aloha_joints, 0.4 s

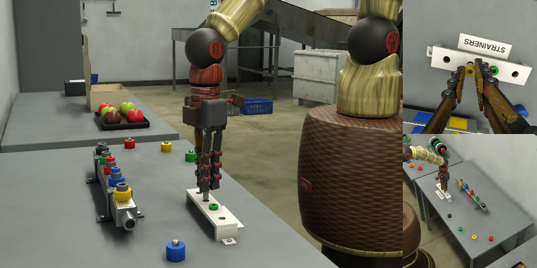R joints -18 -9 81 62 0 47 0, 523 165 901, -1 0 -100, -31 95 0, 17. Torso joints 251. Camera 788 1126 1242, -25 -94 -23, -97 26 0
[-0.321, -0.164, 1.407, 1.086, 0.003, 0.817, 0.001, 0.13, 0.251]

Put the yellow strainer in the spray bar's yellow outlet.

[-0.307, -0.154, 1.331, 1.001, 0.002, 0.967, 0.005, 0.09, 0.251]
